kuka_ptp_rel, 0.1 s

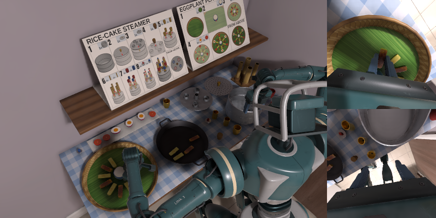R joints 117 47 -96 125 114 -92 -100, 335 -154 187, 0 0 -100, -4 -100 0, 76. L joints 82 111 -90 120 -91 81 -126, 254 497 41, 0 -1 -100, -71 70 -1, 19. Torso joints 264. Base. Camera -276 567 1090, 63 -24 -74, -36 -93 0

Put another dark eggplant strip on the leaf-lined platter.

L: PTP_REL {A1 -0.15, A2 -0.28, A3 -0.25, A4 -0.23, A5 -0.16, A6 -0.36, A7 0.07}
L: GRIP(15.9)
